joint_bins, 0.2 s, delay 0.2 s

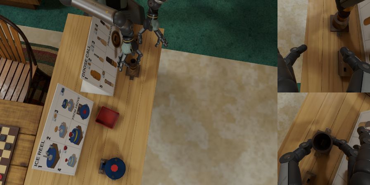R joints 80 4 -85 68 -66 -38 -141, 704 66 110, 56 9 -82, 22 -98 4, 35, tips 0 -30 145, 23 78 145, 0 23 147, -23 77 146. L joints 71 55 -83 120 -52 -43 -153, 590 173 112, 65 -17 -74, -31 -95 -5, 75, tips 0 47 145, 23 -102 129, 0 -46 147, -23 -102 129. Torso joints 743. Base. Camera 1310 -23 1650, -27 6 -96, 12 99 3

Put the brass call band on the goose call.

127 128 126 126 132 128 126 42 128 128 128 128 128 128 128 128 128 128 128 128 128 128 128 128 128 128 128 151 128 128 128 128 128 128 128 128 128 128 128 128 128 128 128 128
